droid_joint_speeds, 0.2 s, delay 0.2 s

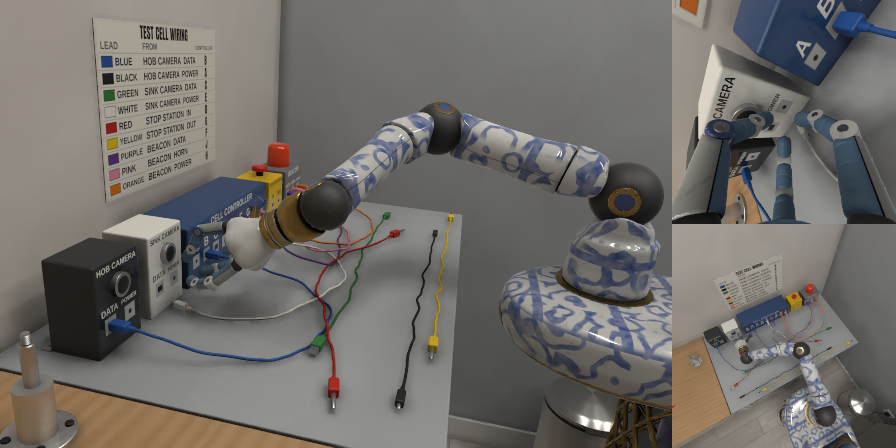R joints 13 75 71 90 44 -64 96, 728 248 71, 84 3 -54, -54 -1 -84, 29, tips 0 -23 147, 19 11 147, -19 11 146. Torso joints 525. Base. Camera 317 974 433, 23 -92 -32, -96 -26 7

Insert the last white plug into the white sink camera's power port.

[-0.32, 0.11, 0.00, -0.46, 0.31, -0.34, 0.05, 0.72, 0.000, 0.000, 0.000, 0.000, 0.000, 0.000, 0.000, 0.000, 0.000, 0.000, 0.000, 0.000, 0.00]
